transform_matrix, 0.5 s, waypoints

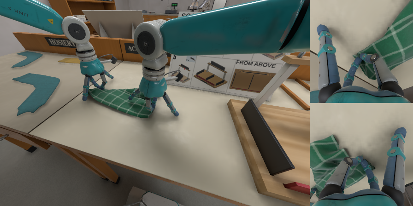R 407 104 13, 2 5 -100, -99 12 -1, 0, tips 0 -4 123, 88 0 115, 0 6 123, -91 0 112. L 462 364 13, 0 -1 -100, -1 -100 1, 0, tips 0 4 122, 88 0 116, 0 -7 122, -91 0 113. Base. Head 16 43. Camera 155 22 278, 70 20 -68, 28 -96 0
right matrix: -0.123 -0.992 0.019 0.407 -0.991 0.124 0.046 0.104 -0.048 -0.013 -0.999 0.013; gripper: 0.000; thumb: 0.000 -0.004 0.123; index: 0.088 0.000 0.115; middle: 0.000 0.006 0.123; ring: -0.091 0.000 0.112
left matrix: 1.000 -0.013 0.002 0.462 -0.013 -1.000 -0.006 0.364 0.002 0.006 -1.000 0.013; gripper: 0.000; thumb: 0.000 0.004 0.122; index: 0.088 0.000 0.116; middle: 0.000 -0.007 0.122; ring: -0.091 0.000 0.113
base: 0.000 0.000 0.000
head: 0.279 0.749

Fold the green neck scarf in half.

right matrix: -0.123 -0.992 0.019 0.407 -0.991 0.124 0.043 0.103 -0.045 -0.014 -0.999 0.011; gripper: 0.001; thumb: 0.000 0.027 0.095; index: 0.086 0.000 0.117; middle: 0.000 -0.034 0.079; ring: -0.081 0.000 0.119
left matrix: 1.000 -0.012 -0.003 0.462 -0.012 -1.000 -0.007 0.365 -0.003 0.007 -1.000 0.010; thumb: 0.000 -0.025 0.096; index: 0.085 0.000 0.117; middle: 0.000 0.033 0.081; ring: -0.085 0.000 0.117
head: 0.277 0.747
